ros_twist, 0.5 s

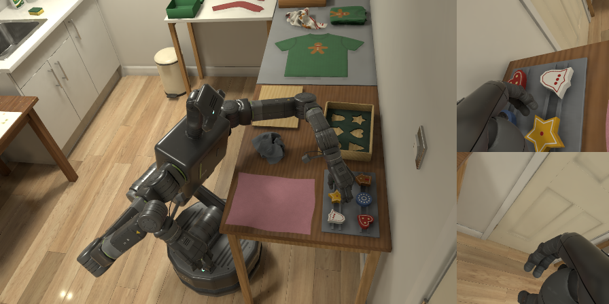R 388 -390 189, 0 0 -100, 100 8 0, 25, tips 15 26 125, 24 67 126, 6 67 125, -10 40 66, -21 39 59. L 616 141 46, 0 0 -100, -87 50 0, 61, tips 15 -9 124, 24 -85 125, 6 -85 125, -10 -40 66, -21 -39 59. Base. Camera 889 -725 1232, -47 52 -72, 82 55 -14

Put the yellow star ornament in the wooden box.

right_twist: {linear: {x: -0.001, y: 0.000, z: 0.000}, angular: {x: 0.00, y: 0.00, z: 0.00}}
right_gripper: {position: 0.026}
right_thumb: {thumb_x: 0.000, thumb_y: 0.000, thumb_z: 0.000}
right_index: {index_x: 0.000, index_y: 0.000, index_z: 0.000}
right_middle: {middle_x: 0.000, middle_y: 0.000, middle_z: 0.000}
right_ring: {ring_x: 0.000, ring_y: 0.000, ring_z: 0.000}
right_little: {little_x: 0.000, little_y: 0.000, little_z: 0.000}
left_twist: {linear: {x: -0.001, y: -0.001, z: -0.025}, angular: {x: 0.00, y: 0.00, z: 0.00}}
left_gripper: {position: 0.059}
left_thumb: {thumb_x: 0.000, thumb_y: -0.005, thumb_z: 0.000}
left_index: {index_x: 0.000, index_y: 0.004, index_z: 0.002}
left_middle: {middle_x: 0.000, middle_y: 0.006, middle_z: 0.000}
left_ring: {ring_x: 0.000, ring_y: 0.000, ring_z: 0.000}
left_little: {little_x: 0.000, little_y: 0.000, little_z: 0.000}
cmd_vel: {linear: {x: 0.000, y: 0.000}, angular: {z: 0.000}}
